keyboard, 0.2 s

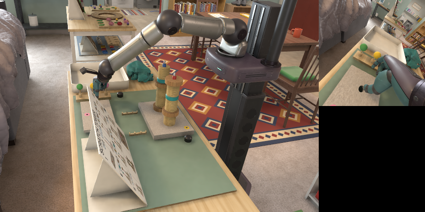R -283 688 1226, -17 98 -4, -30 -2 95, 38, tips 15 10 125, 15 84 125, 7 43 74, -10 41 66, -21 39 59. Base. Camera 773, 4 51 86, 100 -8 0

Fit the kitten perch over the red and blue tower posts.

> a1 f1 s1 x1
